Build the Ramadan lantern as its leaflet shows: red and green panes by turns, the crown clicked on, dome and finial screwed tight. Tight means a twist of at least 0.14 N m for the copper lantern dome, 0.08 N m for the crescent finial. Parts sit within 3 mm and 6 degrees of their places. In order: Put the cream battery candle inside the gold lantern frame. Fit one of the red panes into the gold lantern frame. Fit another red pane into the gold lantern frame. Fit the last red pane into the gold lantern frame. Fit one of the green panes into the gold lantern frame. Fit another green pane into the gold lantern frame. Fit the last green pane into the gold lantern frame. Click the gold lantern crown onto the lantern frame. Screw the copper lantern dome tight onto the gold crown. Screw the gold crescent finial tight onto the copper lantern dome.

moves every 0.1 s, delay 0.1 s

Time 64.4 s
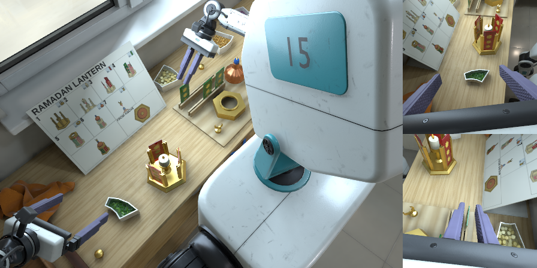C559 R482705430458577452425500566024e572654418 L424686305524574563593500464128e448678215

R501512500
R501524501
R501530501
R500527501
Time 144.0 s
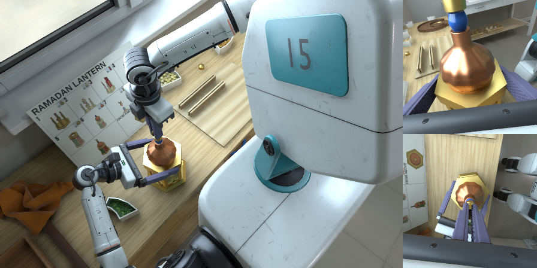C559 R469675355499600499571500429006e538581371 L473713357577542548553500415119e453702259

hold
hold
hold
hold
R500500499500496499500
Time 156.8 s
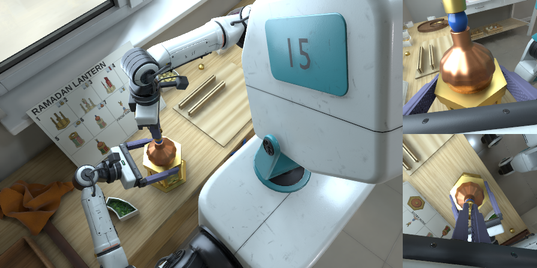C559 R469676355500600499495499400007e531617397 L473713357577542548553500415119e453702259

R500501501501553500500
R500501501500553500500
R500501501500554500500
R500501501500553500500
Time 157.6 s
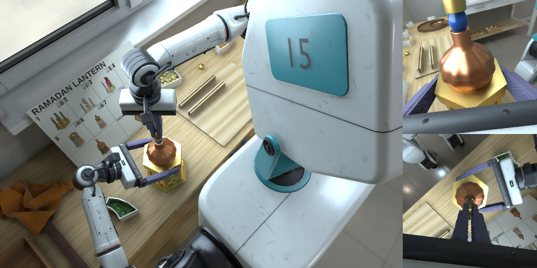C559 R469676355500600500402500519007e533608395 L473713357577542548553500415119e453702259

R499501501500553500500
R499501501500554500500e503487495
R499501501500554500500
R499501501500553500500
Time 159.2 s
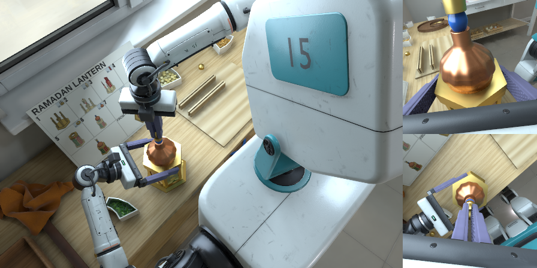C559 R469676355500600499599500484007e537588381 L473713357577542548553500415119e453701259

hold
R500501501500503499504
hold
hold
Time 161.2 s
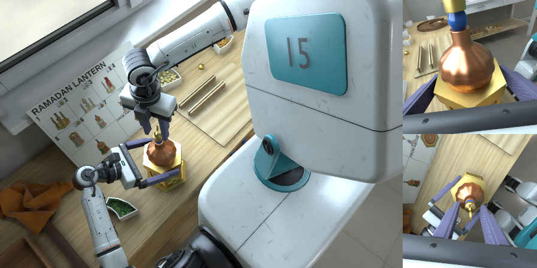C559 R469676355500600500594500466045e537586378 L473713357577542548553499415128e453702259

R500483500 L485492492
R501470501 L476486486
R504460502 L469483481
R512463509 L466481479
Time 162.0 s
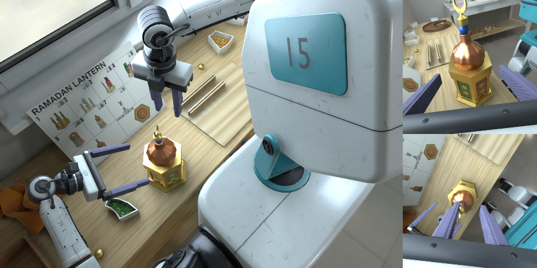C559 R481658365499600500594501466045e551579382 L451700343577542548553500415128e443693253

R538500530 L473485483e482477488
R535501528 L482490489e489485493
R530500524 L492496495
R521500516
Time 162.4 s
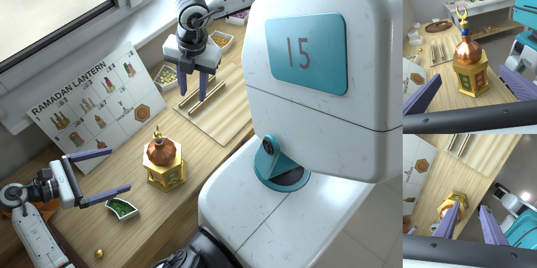C559 R497658377499600499594501466045e568578391 L441695337577542548553499415128e436684249

R509500507
hold
hold
hold
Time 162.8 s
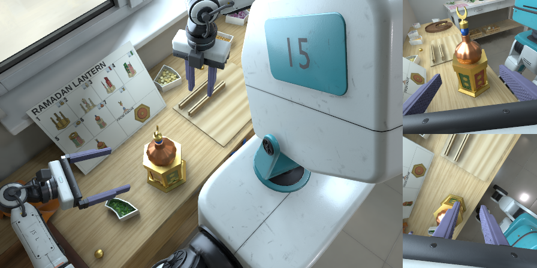C559 R500658380500600500594500466045e574579394 L441695337577542548553499415128e436684249

hold
hold
hold
hold
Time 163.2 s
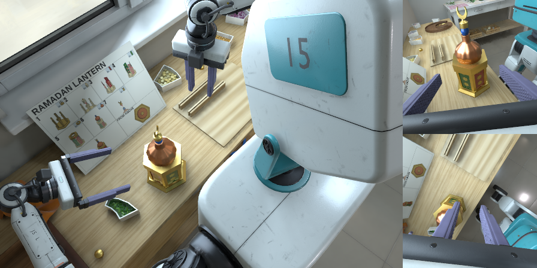C559 R500658380500600500594500466045e574579394 L441695337577542548553499415128e436684249

hold
hold
hold
hold
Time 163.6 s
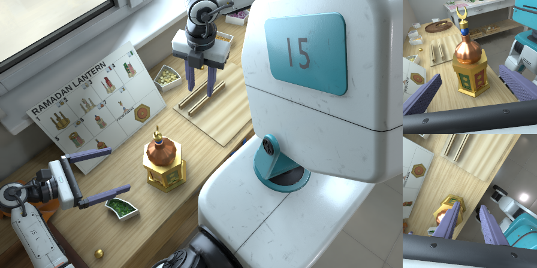C559 R500658380500600500594500466045e574579394 L441695337577542548553499415128e436684249

done
